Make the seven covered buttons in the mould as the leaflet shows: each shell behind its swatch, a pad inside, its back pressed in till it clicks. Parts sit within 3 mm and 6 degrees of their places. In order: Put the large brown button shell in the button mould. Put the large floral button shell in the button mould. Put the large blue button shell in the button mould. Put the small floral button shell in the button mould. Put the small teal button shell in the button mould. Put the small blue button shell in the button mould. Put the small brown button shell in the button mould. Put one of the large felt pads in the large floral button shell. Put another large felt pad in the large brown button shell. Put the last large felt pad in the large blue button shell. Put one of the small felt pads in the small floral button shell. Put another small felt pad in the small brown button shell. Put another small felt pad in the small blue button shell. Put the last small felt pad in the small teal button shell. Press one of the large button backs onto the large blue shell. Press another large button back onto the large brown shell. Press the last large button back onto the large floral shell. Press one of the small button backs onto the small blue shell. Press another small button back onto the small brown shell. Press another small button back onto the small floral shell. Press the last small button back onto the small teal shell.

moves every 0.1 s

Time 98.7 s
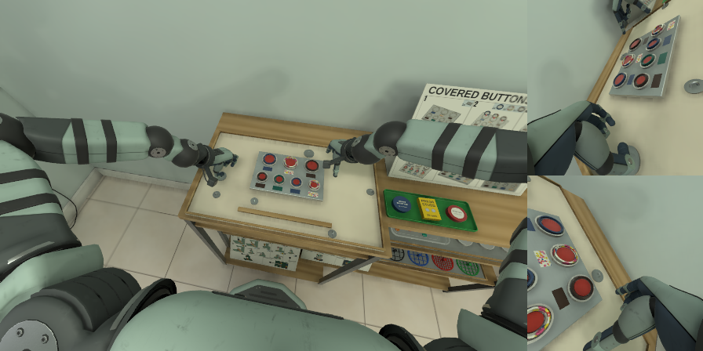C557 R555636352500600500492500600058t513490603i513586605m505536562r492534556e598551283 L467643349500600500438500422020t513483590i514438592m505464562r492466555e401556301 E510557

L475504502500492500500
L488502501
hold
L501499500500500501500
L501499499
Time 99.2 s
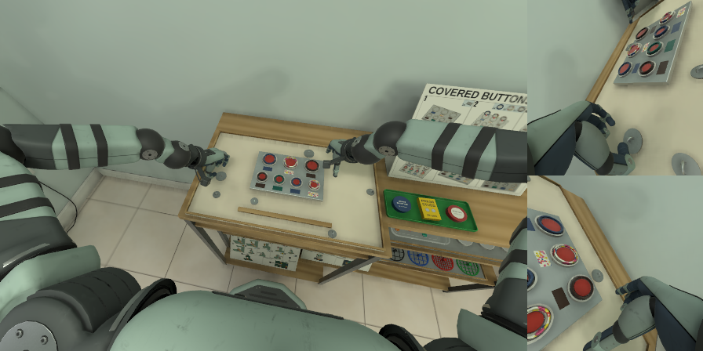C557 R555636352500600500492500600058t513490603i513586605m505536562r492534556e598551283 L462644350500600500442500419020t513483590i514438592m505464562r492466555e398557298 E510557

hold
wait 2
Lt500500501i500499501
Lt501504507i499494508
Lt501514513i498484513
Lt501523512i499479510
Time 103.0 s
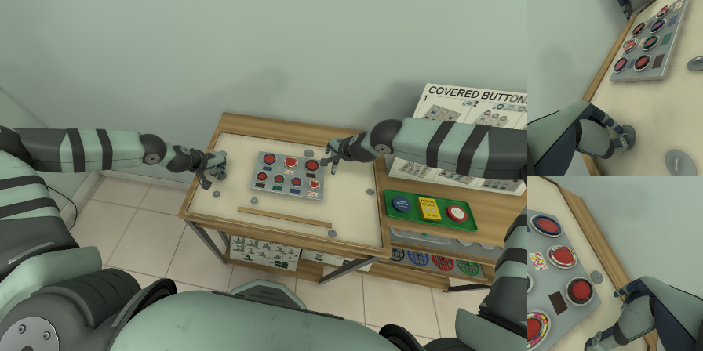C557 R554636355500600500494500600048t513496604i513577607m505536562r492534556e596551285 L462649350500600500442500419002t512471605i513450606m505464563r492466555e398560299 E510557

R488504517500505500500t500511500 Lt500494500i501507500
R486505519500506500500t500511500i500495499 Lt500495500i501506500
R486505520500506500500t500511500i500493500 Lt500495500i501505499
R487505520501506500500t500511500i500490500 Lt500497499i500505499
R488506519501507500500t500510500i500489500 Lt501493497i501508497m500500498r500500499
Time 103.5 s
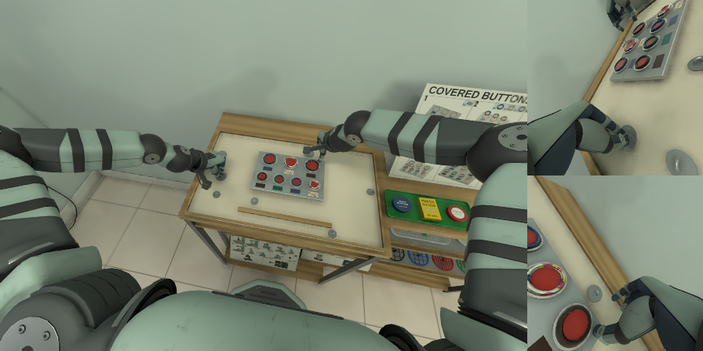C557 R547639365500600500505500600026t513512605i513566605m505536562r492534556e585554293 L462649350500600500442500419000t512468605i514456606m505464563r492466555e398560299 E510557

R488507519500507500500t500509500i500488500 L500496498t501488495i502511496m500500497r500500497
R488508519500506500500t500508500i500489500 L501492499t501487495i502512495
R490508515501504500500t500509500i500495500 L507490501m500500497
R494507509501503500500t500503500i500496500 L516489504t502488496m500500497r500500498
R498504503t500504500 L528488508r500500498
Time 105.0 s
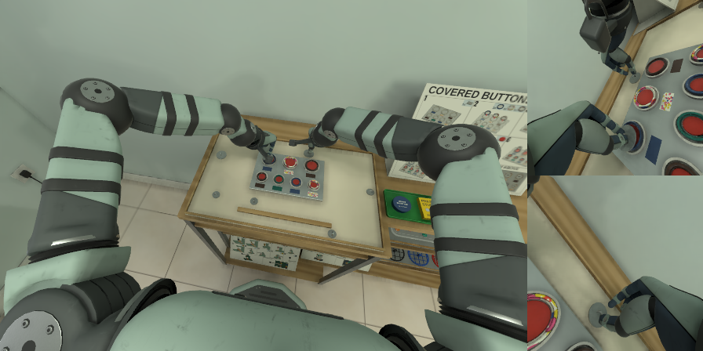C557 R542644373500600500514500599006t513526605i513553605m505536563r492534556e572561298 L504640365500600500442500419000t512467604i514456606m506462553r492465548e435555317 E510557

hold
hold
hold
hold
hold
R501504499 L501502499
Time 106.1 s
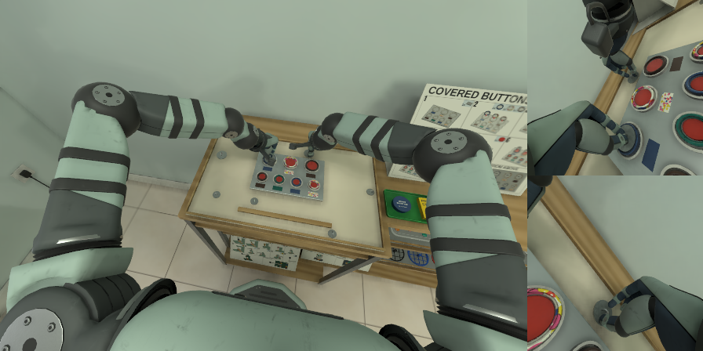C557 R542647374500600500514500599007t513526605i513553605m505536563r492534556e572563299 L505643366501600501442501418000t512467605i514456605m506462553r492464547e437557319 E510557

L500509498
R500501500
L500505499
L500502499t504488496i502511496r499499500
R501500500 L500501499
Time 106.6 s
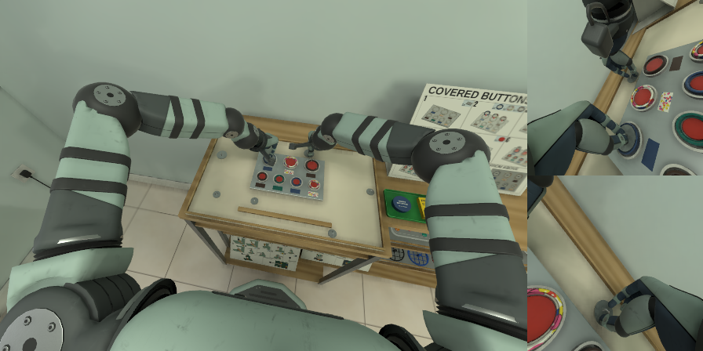C557 R542648374500600500514500599007t513526605i513553605m505536563r492534556e572563299 L505643366500600500442500419000t512467605i514456606m506462553r491464547e437557319 E510557

L500501498
hold
L500501498
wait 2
Rt500504500i500497500 L500500498t502494498i501506498
R500500498t500506500i500496500 L500499498t499500500i500501500
Ri500496500 Lt500501500i500499500
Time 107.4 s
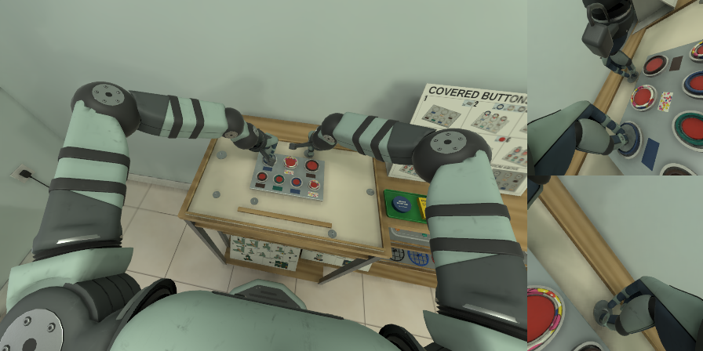C557 R542648373500600500514500599003t513528605i513551605m505536563r492534556e572563299 L505643365500600500442500419000t512467605i514455606m506462553r491463547e437556318 E510557

Rt500505500i501495500 Lt500501500
R500499499t500505500i501495500 L500499499i500499500
Rt500505500i501495500 L500498499t501501500
Ri500496500 L500495499t501504499i499493499
Rt500504498i500496498m500500499 L499491499500501500500t501508499i499487498m500501504r500501504
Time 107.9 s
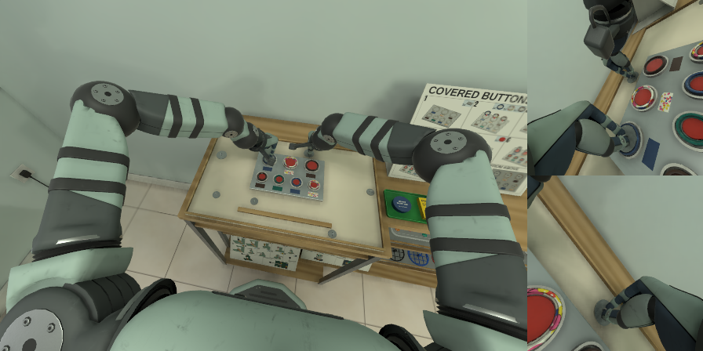C557 R542648373500600500514500599000t513533605i514546606m505536563r492534556e572563299 L504642365500600500442500419000t513470605i514455606m506462553r491463547e437556318 E510557

R500496498t501509496i501491496m500500498r500500498 L493491500500503500500t500507499i498489498m500502506
R500491498t501512495i502489495m500500497 L485493501500506500500t500503500i499494500m500501507r500501504
R500484494500498500500m500500497r500500497 L472495504500512500500t500499500i500500501r501501504
R500479488500495500500i502489496m500500497 L462495506500516500500i500502501m500499503r501501504
R500478480500492500500m500500497r500500498e521485491 L456497507500518500500m500500502e466505490
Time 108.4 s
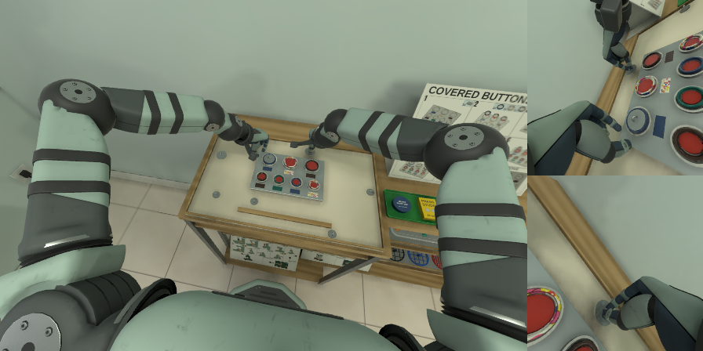C557 R542642371500600500511500599000t512534604i514545605m505537559r492534553e575558297 L494639367500600500430500429008t513475604i513446605m506464560r492465554e427554315 E510557

R499480474500489500500r500500498 L456499507501519500500m500500502r500501502
R500485471500488500500m500500497r500500498 L456501507501519500500i500501500
R500492471500488500500 L456502507500519500500
R501504477499490500500t502511496m500500498r500500498 L456505508500519500500
R501512484499493501500m500500498r500500498 L458507507500518500500
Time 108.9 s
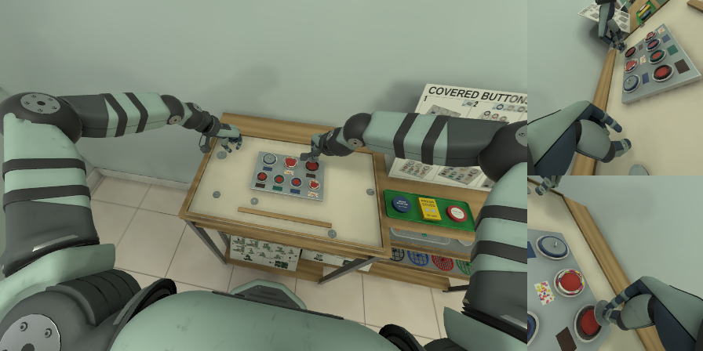C557 R542637358501600500491500600000t512534604i514545605m505537555r492534550e587552291 L471640371500600500410500457007t513475604i513447605m506464562r492466556e415556311 E510557

R500511492 L467510505500514500500
L478510503500510500500
Rm500501499r500501499 L490507500
R501499498
L501499499
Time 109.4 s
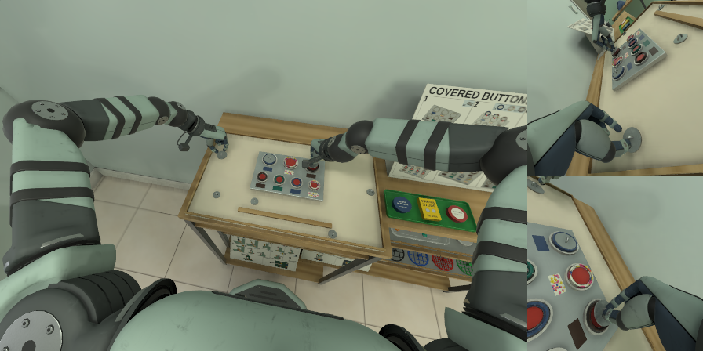C557 R542640356500600500488500599000t513534604i514545605m505537553r492535548e588553290 L460644373500600500404500471007t513475604i513447605m506464562r492466556e414559311 E510557

hold
Rr500501499
hold
hold
R501502499 L500503498
R502505499 L500508498
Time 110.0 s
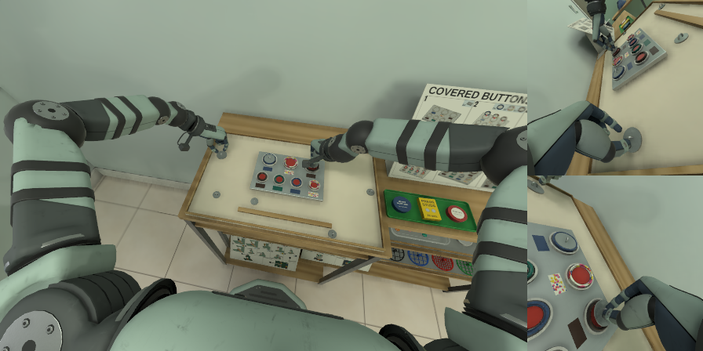C557 R542640356500600500488500599000t513534604i514545605m505538553r492536547e588554291 L460645373500600500404500471007t513475604i513447605m506464562r492466556e414560311 E510557

R502507499 L500509499
R501508499 L501507500
R500508499 L501503499
R501508498
R501509498
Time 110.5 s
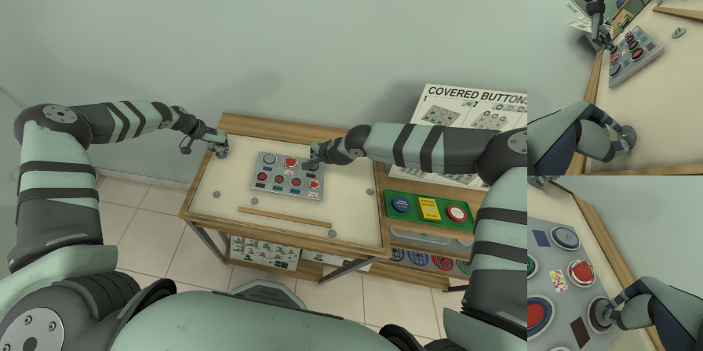C557 R542643357500600501488499599000t513534604i514544605m505538553r492536547e588556292 L460648373500600500404500471007t513475604i513447605m506464562r492466556e415562312 E510557

hold
R501504498
R501501498
R501500498
hold
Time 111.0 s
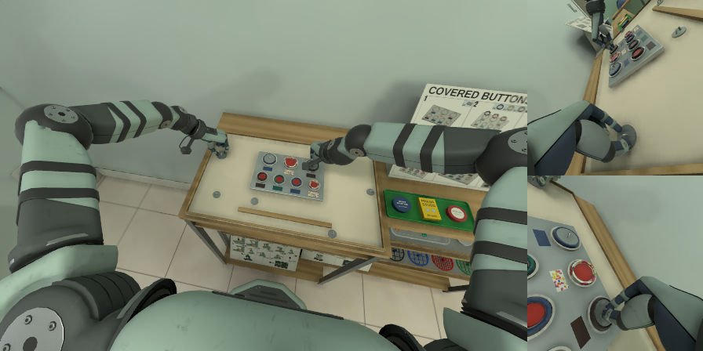C557 R542643356500600500488500599000t513534604i514544605m505538553r492536547e588555291 L460648373500600500404500471007t513475604i513447605m506464562r492466556e415562312 E510557

hold
hold
Rt502509497i501492497 L501500499i500502500
R501500499t500503499i500497499 L501501499t500496500i501505500
R501499499t500499500i500501500
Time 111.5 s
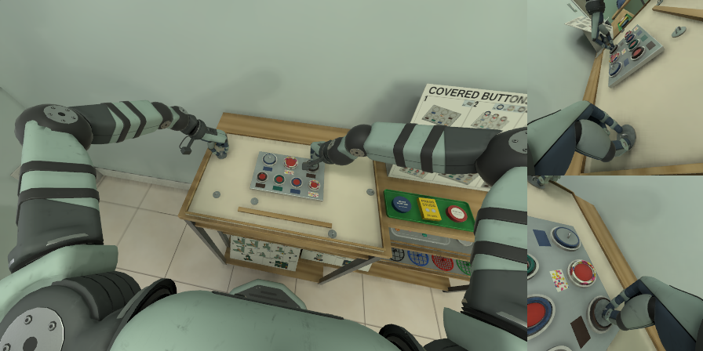C557 R542643356500600500488500599000t513533604i514545605m505538553r492536547e588555291 L460649373500600500404500471004t513473604i513450606m506464562r492466556e415562312 E510557

Li501505500
Rt500499500i500501500 Lt499497500i500505500
Ri500501500 Lt499497500i500505500
R500495498t500497500i500503500 Lt500497500i501505499
R501491498t500494500i499507500m500499502r500499502 L501498498t500496500
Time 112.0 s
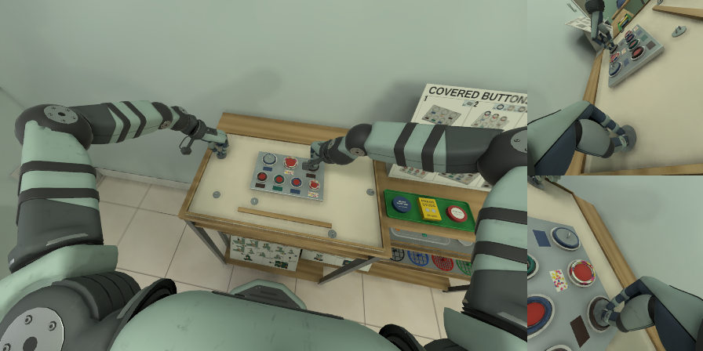C557 R542642356500600500488500599000t512531605i514548605m505538553r492536547e588555291 L460649373500600500404500471000t512469604i514456606m506464562r492466556e415562312 E510557

R505491496501501500500i499506500m500498504r500499504 L500495498t501498500i501503499
R512494493500503500500m500499506r500500505 L502492498t501494498i501507498m500500499r500500499
R522497488500505500500r500499505e515500491 L509491497500498500500t501490496i501511496m500500497r500500497
R529498485500506500500r500499504e521501487 L519492495500495500500t501490496i502512495
R532499483500507500500m500500502r500499503 L534490493500490500500t501489496i502512495m500500497
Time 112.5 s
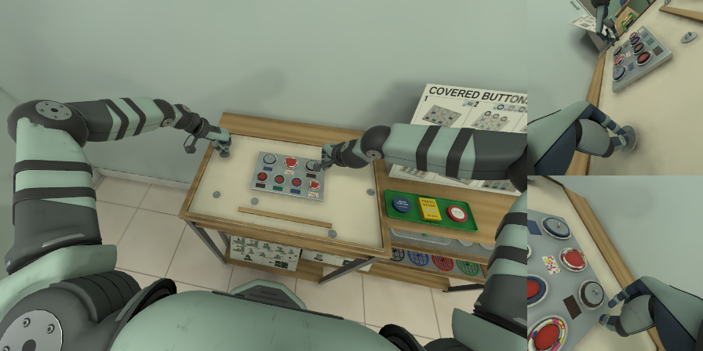C557 R552639351500600500496500600006t512526605i513553605m505536559r492534554e595553286 L465645372500600500406500466000t513468604i515458605m506464559r492466553e415560311 E510557

R533499482500508500500m500500502 L546487490500486501500i502511496m500500497r500500498e510494504
R534500482500508500500r500500501 L551485489500485500500r500500498
R533501482500508500500m500500502 L552485489500485500500m500500497r500500498
R532502482500508500500 L552486489500485500500
R533503482500508500500 L552488489500484500500t502489496m500500497r500500498
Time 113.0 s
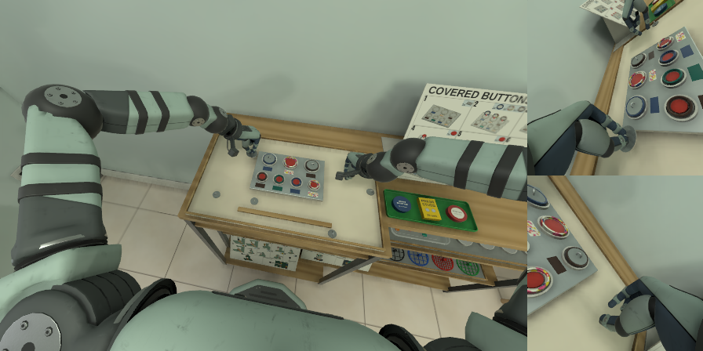C557 R569640343500600500510500599006t512526605i513553605m506536562r492534555e605552277 L492638367500600500419500442000t512468604i516458605m506464555r492466551e423555314 E510557

R533503483500508500500 L551490489500484500500
R532503483500508500500 L551492489500485500500
R532505482500508499500e517508480 L551497489500485500500t503489496m500499499r500499498e546501509
R530505483500508499500 L548502490500485500500e548506507
R524505486500506500500 L538509492500488500500e541511505
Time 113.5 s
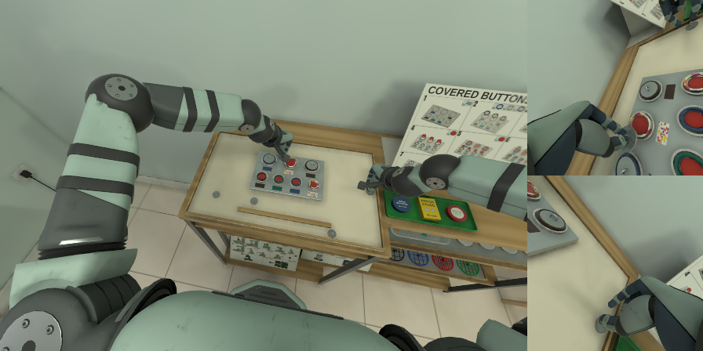C557 R585643334500600500524500597006t512526605i513553605m506536562r492534555e614555266 L518637363500600500438500422000t513468604i516458605m506463553r492465548e444553318 E510557

R515504491500504500500 L525513494500492500500
R506502495 L511510497500496500500t503489496r500499499
hold
hold
hold
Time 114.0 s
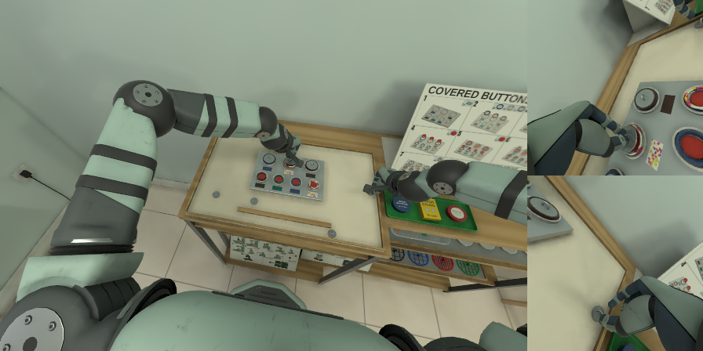C557 R588644333500600500527500596006t512526605i513553605m506536562r492534555e617556262 L523640362500600500442500419000t513468604i516458605m506463553r492464547e452556319 E510557

hold
hold
hold
L498500499
hold
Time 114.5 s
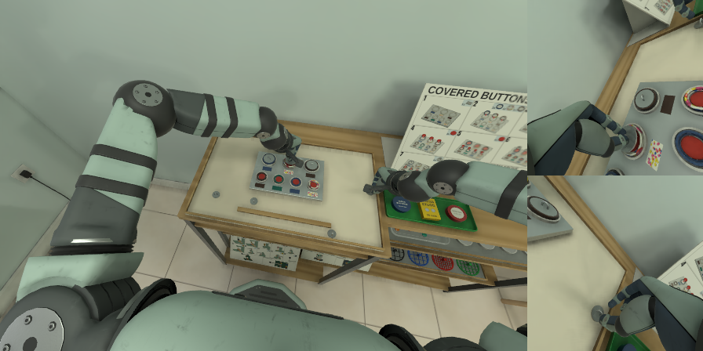C557 R588644333500600500527500596006t512526605i513553605m506536562r492534555e616556262 L523640362500600500442500419000t513468604i516458605m506463553r492464547e452556319 E510557

R499499499
Lt504489496r500499500
hold
R499502500 L499500499
R498506500 L499503500
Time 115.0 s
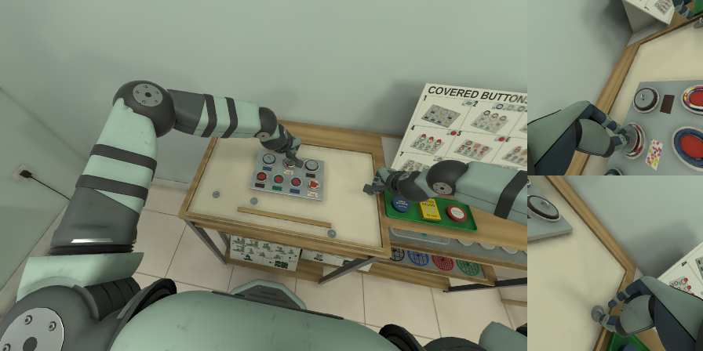C557 R588644333500600500527500596006t512526605i513553605m506536562r492534555e616556263 L523641362500600500442500419000t514468604i516458605m506463553r492464547e452556319 E510557

R498508500 L499506500
R498508499 L498507500
R499505499 L498508499
L499508499
L499508498
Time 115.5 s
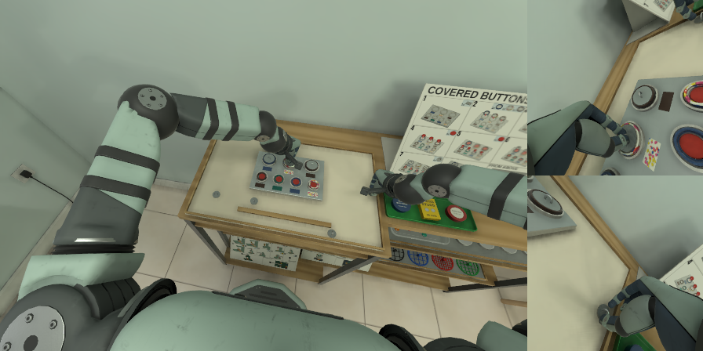C557 R588647333500600500526500596006t512526605i513553605m506536562r492534555e616558265 L523643363500600500442500419000t514468604i516458605m506463553r492464547e453558320 E510557

L499509499
L499506499
L499502499
L499500498500500500500
hold
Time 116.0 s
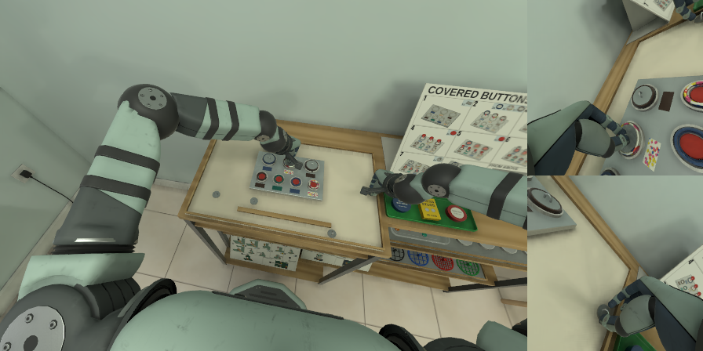C557 R588648333500600500526500596006t512526605i513553605m506536562r492534555e616558264 L522643362500600500442500419000t514469604i516458605m506463553r492464547e453558319 E510557

hold
hold
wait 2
R498499499
hold
hold
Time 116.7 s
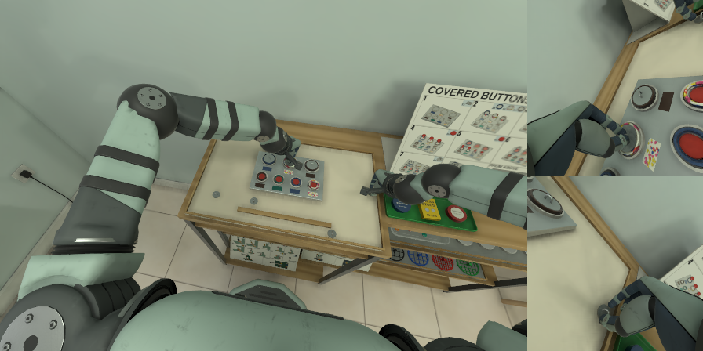C557 R588647333500600500527500596006t512526605i513553605m506536562r492534555e616558264 L523643362500600500442500419000t514469604i516458605m506463553r492464547e452558319 E510557

hold
Rt500504500i500496500 L499500499t502494498i500505498
R500500499t500505500i500495500 L499499499t500499500i500499500
Rt500505500i501494500 Lt500501500
Rt500505500i501494500 Lt500501500
Rt500505500i501494500 Lt500501500i500500501
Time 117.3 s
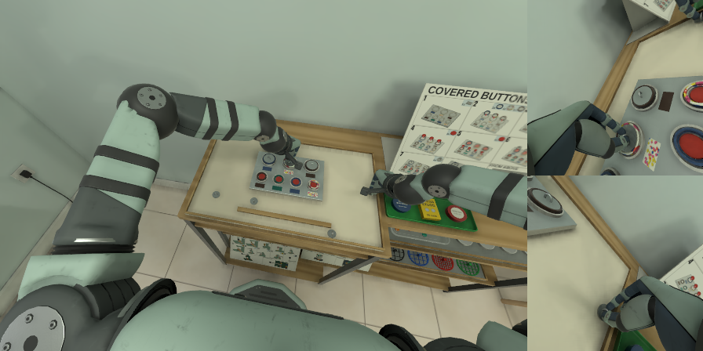C557 R588648333500600500527500596000t513531605i514547606m505536562r492534555e616558264 L522643362500600500442500419000t514470604i516456606m506463553r492464547e452558319 E510557

Rt500505500i501495500 L499498499t500501500
Rt500502499 L499495499t500505500i500495500
Rt501506497i501493497m500500499r500500499 L497491498t500507500i499490500m500501504r500501504
R499495499t501511495i501489495m500500497r500500497 L491490495500498500500i498490500m500501506
R497491499t501512495i501489495 L483491491500496500500t499503500m500501506r500501504
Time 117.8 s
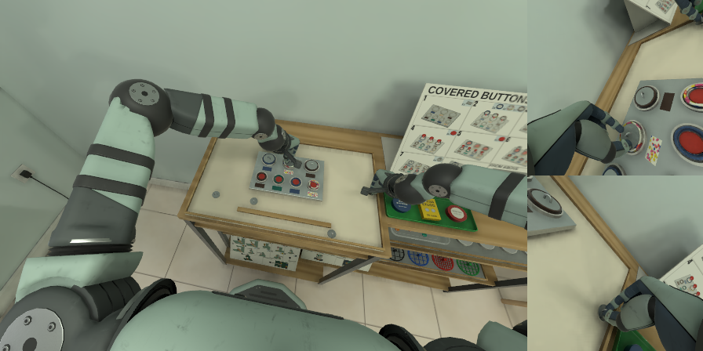C557 R588647333500600500527500596000t512533604i514544605m506536560r492534553e616557264 L520640361500600500443500418008t513477604i515448606m506464557r492465550e451556319 E510557

R490488500500498500500m500500497 L471493486500493500500t499500500i498497499m500500505r500501504
R480487502500495500500t502511496i502489496m500500497r500500498 L461495481500491500500t499498500m500500504r500501504
R466486503500492500500r500500498 L455498479500490500500t500497500r500501504e467495496
R455486505500490500500m500500497r500500498 L454499478499489500500t500498500e465496494
R449488505500488500500 L454501478499489500500e467497493
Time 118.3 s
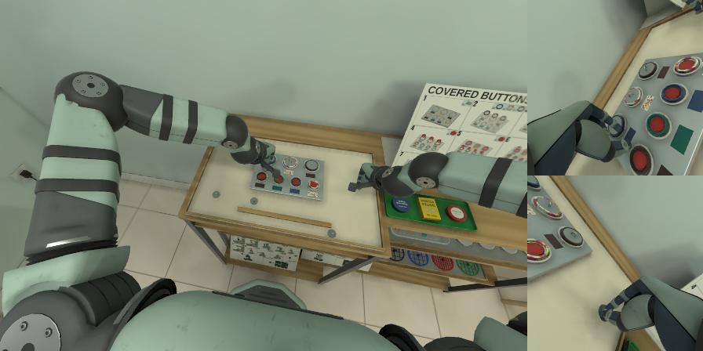C557 R573640335500600500514500599000t512534604i514544605m506536556r492534550e612553269 L500638351500600500458500409007t513475604i513447605m506464562r492466555e435552317 E510557

R448490505500487500500m500500497r500500498 L455502478500489500500e470497492
R448492504500487500500 L456503477500489500500e471499491
R449493504500488500500 L457503477500490500500e469501489
R449495504500488500500m500501499r500501498 L456504478499490501500
R449497505500488500500 L455506478499489501500
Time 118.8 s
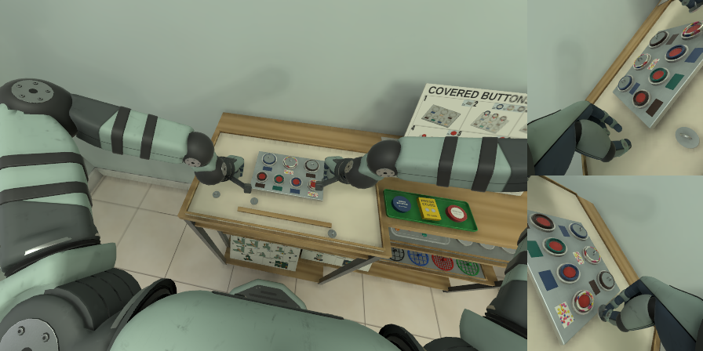C557 R546637337500600500492500600000t512534604i514544605m506537553r492534548e599549282 L477640340500600500476500403007t513475604i513447605m506464562r492466555e419551311 E510557

R449499505500487500500e470503523 L456506478500489500500
R451501504500488500500 L459506479500490500500
R462504503500491501500r499501500 L468506483500492500500
R475506502501494501500 L479506488500495501500
R489504501 L490503494500497501500
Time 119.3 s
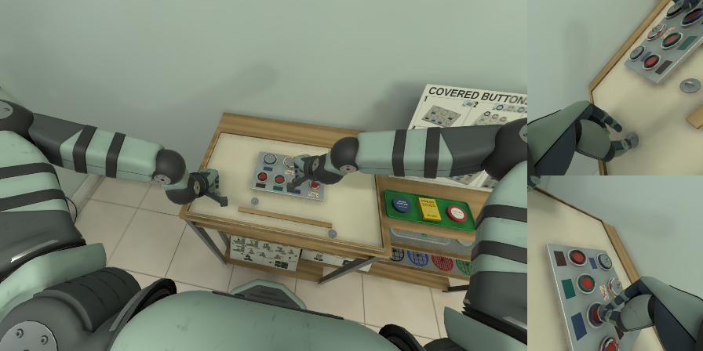C557 R527639340500600500475500597000t512534604i514544605m506537553r491536547e586551291 L461644332500600500490500401007t513475604i513447605m506464562r492466555e406554304 E510557

hold
hold
R501499498500499500500
hold
R501499499500500500500
